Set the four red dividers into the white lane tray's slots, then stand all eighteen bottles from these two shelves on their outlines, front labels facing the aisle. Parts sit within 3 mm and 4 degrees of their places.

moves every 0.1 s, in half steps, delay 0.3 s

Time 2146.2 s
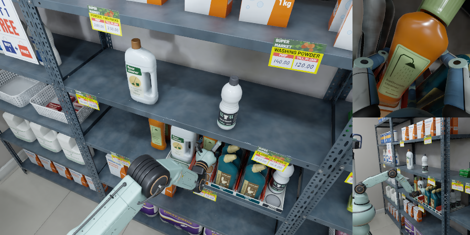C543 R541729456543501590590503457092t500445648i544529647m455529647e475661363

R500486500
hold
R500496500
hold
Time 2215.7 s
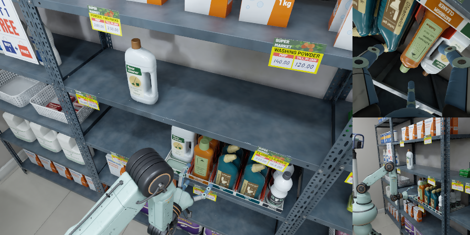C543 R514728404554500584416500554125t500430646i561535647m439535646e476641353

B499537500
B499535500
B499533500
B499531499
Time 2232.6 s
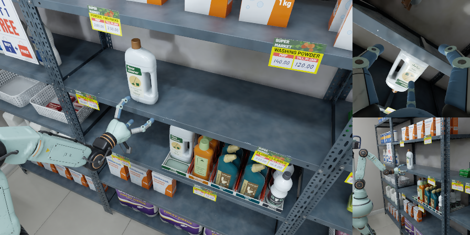C543 R455665438551501586414499551125t500429647i561536647m439535647e385602338

R462416520
R477436526500502498500
R491458525
R498482518500500498500
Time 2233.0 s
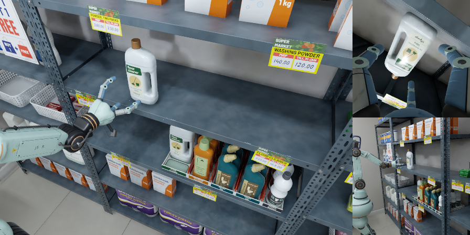C543 R444644440554501584416499554125t500429647i561536647m439535647e374600322

hold
hold
hold
hold
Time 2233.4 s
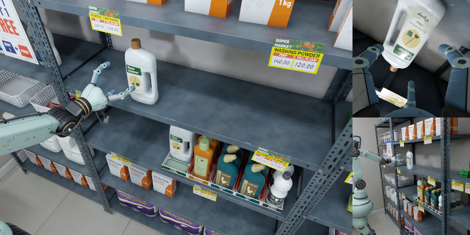C543 R441634445555500584416500555125t500429647i561536647m439535647e373600320

hold
hold
R510502517
R522502535
R531504550
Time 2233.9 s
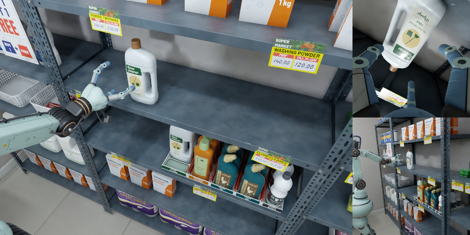C543 R441634445555500584416500555125t500429647i561536647m439535647e373600320

R533504552
R529504547
R524500539
R522500535
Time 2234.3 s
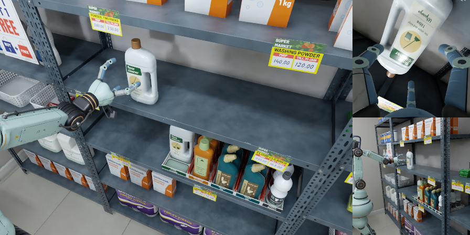C543 R446634453555500584416500555125t500429647i561536647m439535647e377600328

R521500530
R519500528
R515500524
R509500513
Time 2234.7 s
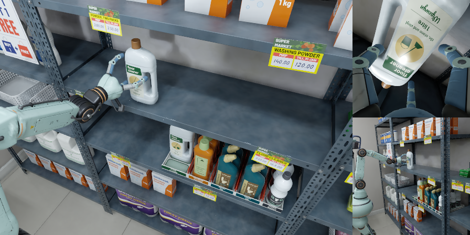C543 R452634462555500584416501555125t500429647i561536647m439535647e381602337

hold
hold
hold
R500500500
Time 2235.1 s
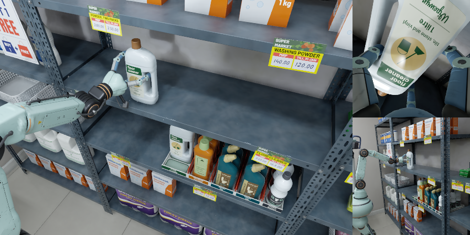C543 R455634466555500584416501555125t500430647i561536647m439535647e384603342

hold
hold
Rt500514501i488493501m511494501
hold
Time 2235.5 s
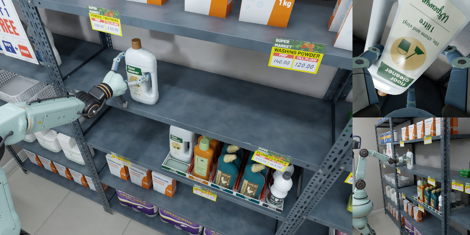C543 R455634466555500584416500555125t500430647i561536647m439535647e384603342

Rt500514500m510494500
Rt500517500i490493499m509494499
Rt500521500i489490499m509493499
Rt500525500m508492499
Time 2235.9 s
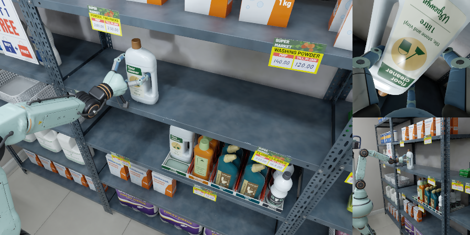C543 R455634466555500584416500555110t500435647i554533647m447532648e384603342

Rt500530499i494490500m506492500
Rt500531498m505492500
Rt500532498i495490501
hold
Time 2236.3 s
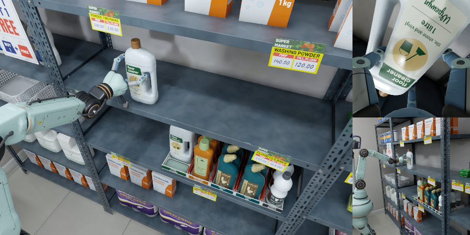C543 R455634466555500584416500555106t500439647i551533646m449533646e384603342

hold
R498498502
R498492502
R496484500
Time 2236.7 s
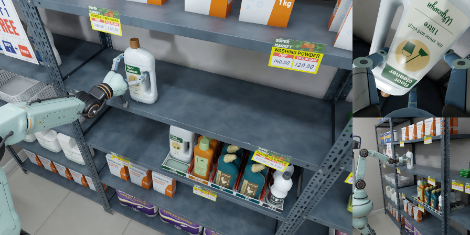C543 R455634466555500584416501555106t500444648i552537646m449537646e384603342

R496476500
R498476498
hold
R500492498
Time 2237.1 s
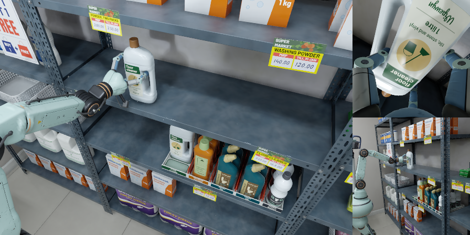C543 R455633466555501584416500555106t500445649i553538646m451539646e384603341

hold
R498494498
R498496498498500498500
hold
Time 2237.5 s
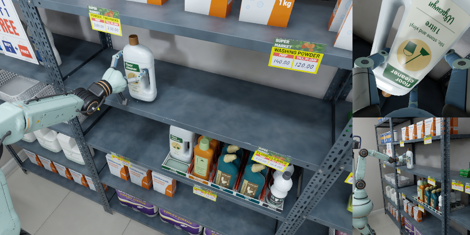C543 R455631466555500584416500555106t500445649i553538646m451539646e383603341

hold
hold
hold
R498496496
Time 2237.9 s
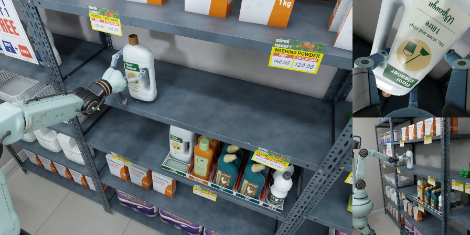C543 R455631466555500584416501555106t500445649i553538646m451539646e383602341

hold
hold
hold
Rt500507498i493488500m504486501
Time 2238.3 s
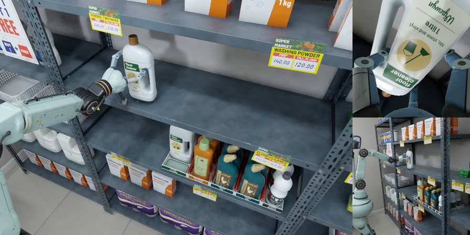C543 R455631466555500584416501555106t500445649i553538646m451539646e383602340

Rt500512497i490483500m506479501
Rm506480501
Ri492488500m502485500
R498494498t500518498i492489500m500488500
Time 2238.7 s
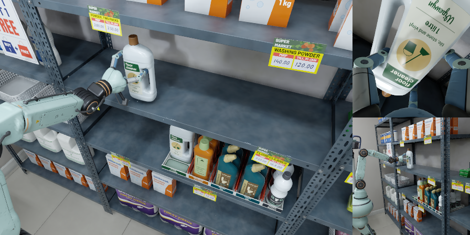C543 R455631466555500584416501555106t500443648i553536646m451537646e383602340

Rt500517498i492488500m500487500
Rt500516498i493488500
hold
hold
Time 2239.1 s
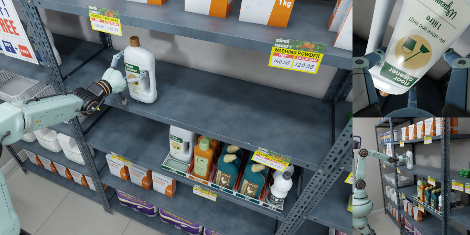C543 R455631466555500584416500555104t500439646i553533646m454533647e383602340

hold
hold
hold
hold
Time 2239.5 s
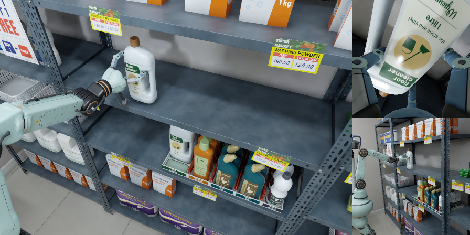C543 R455631466555500584416500555104t500438645i553532646m454531647e383602340

hold
Rt500521502i492488500m502486500
Rt500522502i492487500m503485500
Ri492486499m503484499
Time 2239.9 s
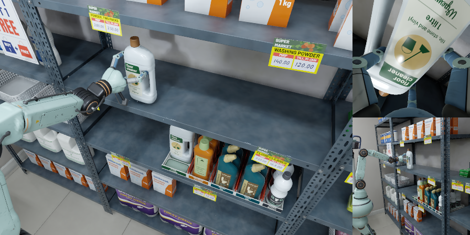C543 R455631466555500584416500555104t500438645i553532646m454531647e383602340

Rm503483499
hold
Ri491486500
hold
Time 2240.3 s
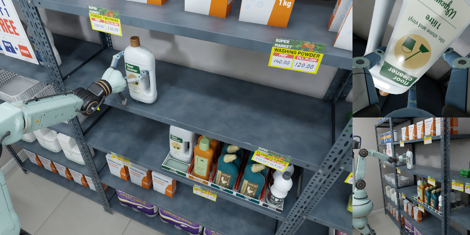C543 R455631466555500584416500555103t500438647i553532645m454531647e383602340

hold
hold
hold
hold
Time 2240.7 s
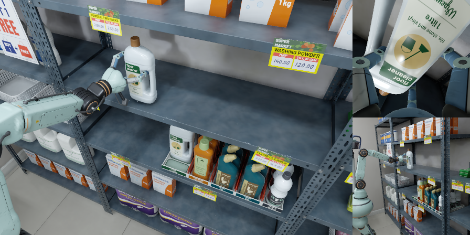C543 R455631466555500584416500555103t500438647i553532645m454531647e383602340

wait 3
R499478494500500496500
R497462490
R497468474
R499486456502500498500
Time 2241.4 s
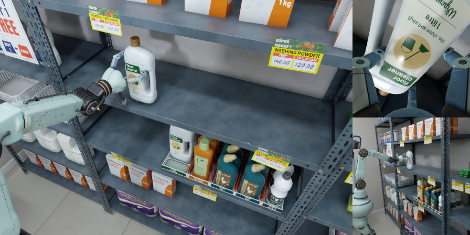C543 R455631466555500584416501555103t500438647i553532645m454531647e383602340

R499500436
R499506421
R499514415
R503520420
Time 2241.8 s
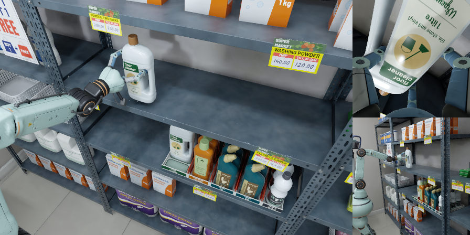C543 R454626459555498584416500555103t500438647i553532645m454531647e381601335

R507532432
R512542445
R520558460498498498500
R528570469
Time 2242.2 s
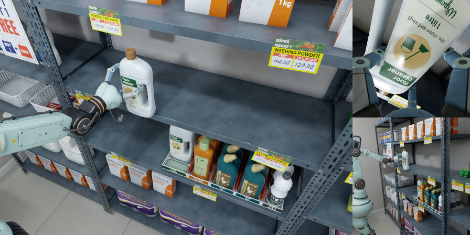C543 R454631441555498584416500555103t500438647i553532645m454531647e374600324

R531576477498498500500
R532578481
R532578485
R532580487500498498500
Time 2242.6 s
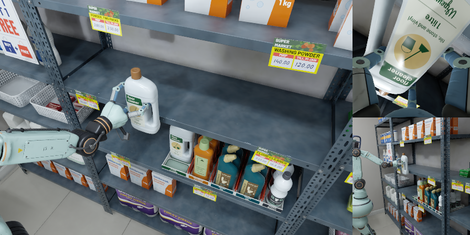C543 R459645433554499584416501554103t500438647i553532645m454531647e374600325

R531578489
R531578489
R530580487
R526580487498498498500
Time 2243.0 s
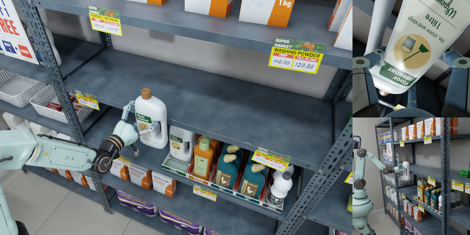C543 R466664430552499585415500552103t500438647i553532645m454531647e385602336

R522580486
R522582486
R518582486
R514582483
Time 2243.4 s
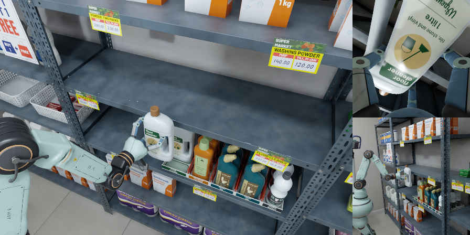C543 R472682427551499586414501551103t500438647i553532645m454531647e401608347

R510582481
R506580481500502500500
R506564487
R506548497
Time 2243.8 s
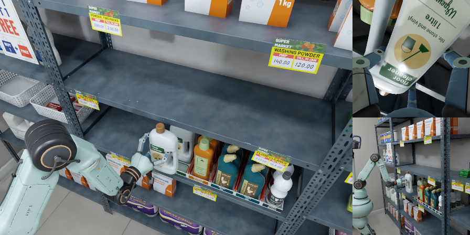C543 R476701424551499586414500551103t500438647i553532645m454531647e417618357

R512524517
R518504540
R525496563
R530496574
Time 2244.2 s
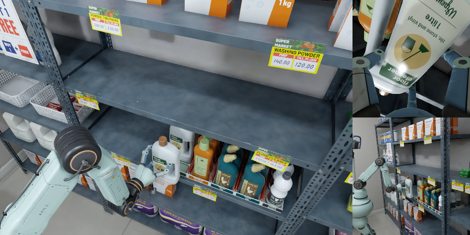C543 R478715423552499586414499552103t500438647i553532645m454531647e429630363

R532496576
R530498572
R522508553
R512512534
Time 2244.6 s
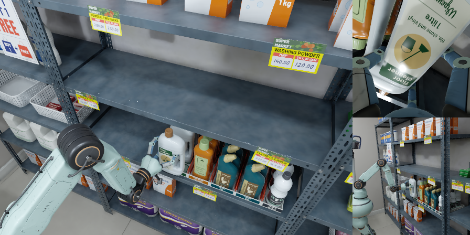C543 R484716437551499586414500551103t500438647i553532645m454531647e429634368

R507508513
hold
hold
R498494500
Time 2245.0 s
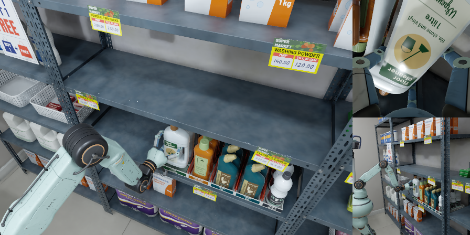C543 R489718448551499586414500551103t500438647i553532645m454531647e429639373

hold
hold
hold
R496500500
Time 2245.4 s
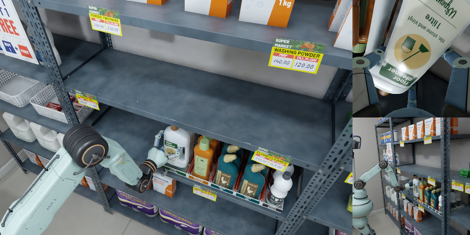C543 R489718448552499586414500552103t500438647i553532645m454531647e430640374

R494508501
R494514503
R496516504
R498516500
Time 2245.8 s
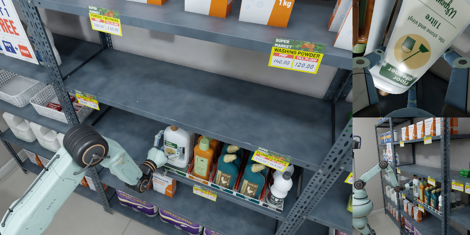C543 R489719448552499586414500552103t500438647i553532645m454531647e430640374

R500516498
R500512498
R498508498
R498502500
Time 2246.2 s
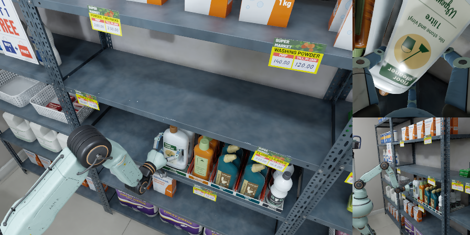C543 R488724448552499586414500552103t500438647i553532645m454531647e431643376

hold
hold
hold
hold
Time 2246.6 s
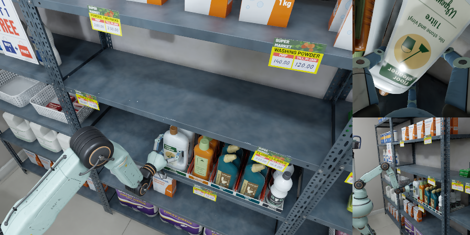C543 R488726449552499586414500552103t500438647i553532645m454531647e432645377

R500498498
R500500498
R500500498
R500500500
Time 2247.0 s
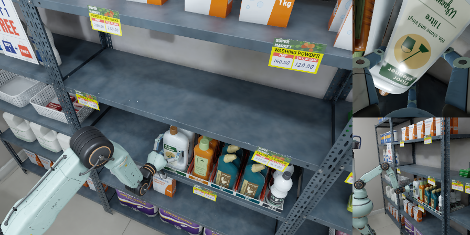C543 R488726449552499586414500552103t500438647i553532645m454531647e432645377

hold
hold
hold
hold
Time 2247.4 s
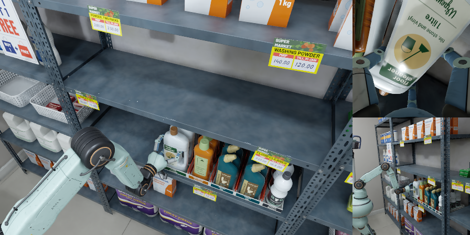C543 R488727448552499586414500552103t500438647i553532645m454531647e432646377

hold
R498504498500498500500t500511501i495493501m503495500
R498506498t500501500i500500501m501500500
R496506500500500500500t500498500i502501500m498501500
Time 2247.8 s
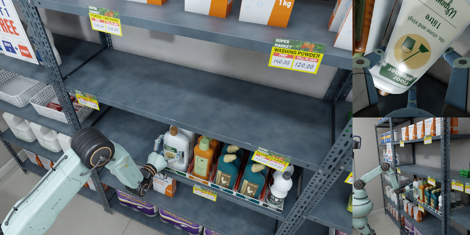C543 R488727448552499586414500552103t500438647i553532645m454531647e432646377

R496506502t500496500i504501500m496501500
R494504503t500492500i509504500m487505500
Rt500491499i510504500m485505499
R496500502t500493499i505502500m489503499
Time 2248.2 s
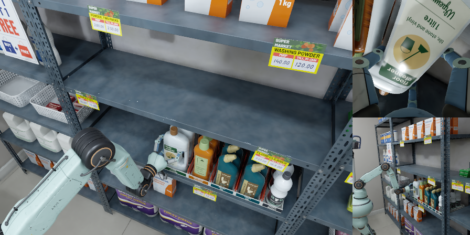C543 R488728448551498586414499551107t500434647i553533646m453533647e433647377

Ri501500501m495500500
Rm499499500
Rt500499500i499499501
hold
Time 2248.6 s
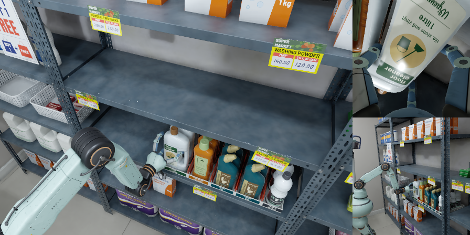C543 R487728449551499586414499551128t500426646i562536646m439537646e432647378

hold
R502500500
R504502500
Rt500500499
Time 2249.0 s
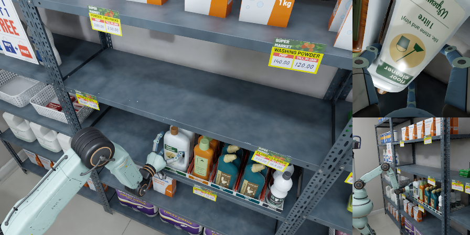C543 R487728449551499586414499551128t500426646i561536647m439536647e432647378

Rt500500499
hold
Rt500500501
Rt500500501
R502498500t500501501
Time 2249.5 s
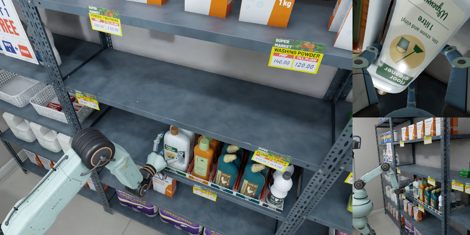C543 R488728449551499586414499551127t500427646i561536647m439536647e433648378

R502498498
R500500496t500502500
R497500494
R495500489
R495500491
R496500496
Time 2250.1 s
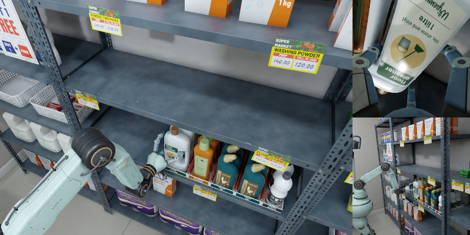C543 R488728449551499586414499551126t500428647i561536647m439536647e433647378

hold
hold
R498500496
R495500489
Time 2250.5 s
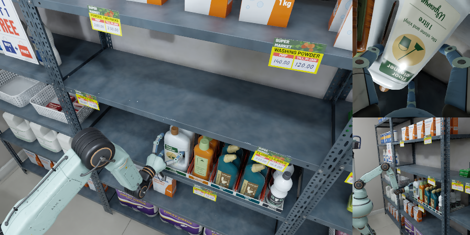C543 R487728447551499586414499551125t500429647i561536647m439536647e433647377

R494500485
R494500485
R497500492
hold
